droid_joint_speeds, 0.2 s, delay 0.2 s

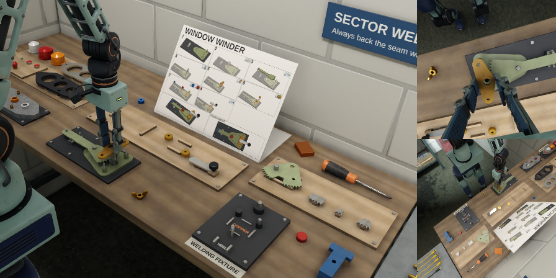R joints -8 24 7 127 -6 30 19, 397 94 88, 0 0 -100, -2 100 0, 36. Torso joints 427. Base. Camera -213 -705 798, 65 50 -58, 63 -77 4

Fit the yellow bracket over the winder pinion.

[-0.02, 0.06, -0.01, -0.01, -0.01, -0.05, 0.02, 0.81, 0.000, 0.000, 0.000, 0.00]
